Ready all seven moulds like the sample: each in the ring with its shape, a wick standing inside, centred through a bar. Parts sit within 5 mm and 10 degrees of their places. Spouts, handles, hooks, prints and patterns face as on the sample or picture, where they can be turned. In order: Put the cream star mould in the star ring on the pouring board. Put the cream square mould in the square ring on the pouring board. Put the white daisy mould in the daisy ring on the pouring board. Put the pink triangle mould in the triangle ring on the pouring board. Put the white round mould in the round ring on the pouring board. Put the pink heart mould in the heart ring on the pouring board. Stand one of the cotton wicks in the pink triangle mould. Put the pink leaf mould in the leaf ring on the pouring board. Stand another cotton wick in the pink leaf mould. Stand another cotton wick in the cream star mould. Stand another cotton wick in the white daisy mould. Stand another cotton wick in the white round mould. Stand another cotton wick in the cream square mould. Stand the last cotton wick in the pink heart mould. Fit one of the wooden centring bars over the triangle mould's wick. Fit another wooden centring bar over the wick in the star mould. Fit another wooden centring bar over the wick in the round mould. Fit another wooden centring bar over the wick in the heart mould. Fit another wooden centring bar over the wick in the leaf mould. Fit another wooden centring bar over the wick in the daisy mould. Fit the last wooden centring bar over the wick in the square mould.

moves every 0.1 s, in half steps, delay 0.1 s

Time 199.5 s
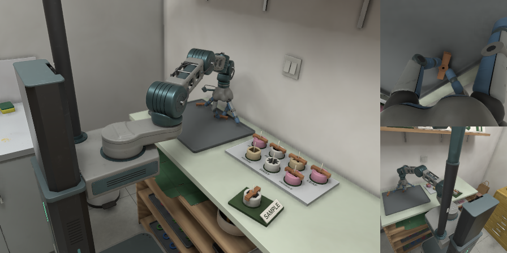C528 R545672610500600500580500560020t500481657i620500642m500520657r381500643e512584549

R500480500
R500460500i494500504r503500502
R499434498500502500500i494500504r505500503e497474489
R501414496500504500500e495466485
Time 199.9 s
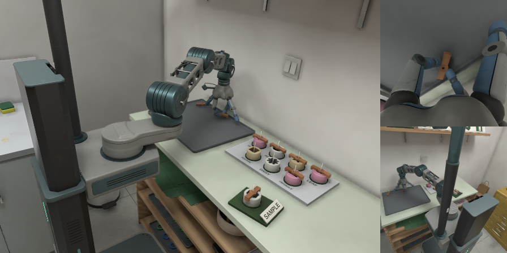C528 R545664610500600500580500560020t500481657i614500646m500520657r385500646e512581548

R506400486500506500500e497460478
R510402470498510501500e498452471
R520430442498512501500e504446451
R529464416500512500500e515450431
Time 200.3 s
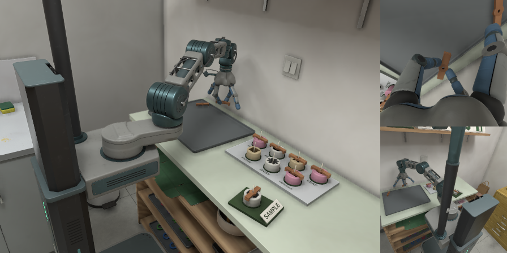C528 R547645604500600500584500554020t500481657i612500647m500520657r388500647e512570541

R536486399500514500500
R537496395500514500500
R534500398498512501500
R536500397499512502500
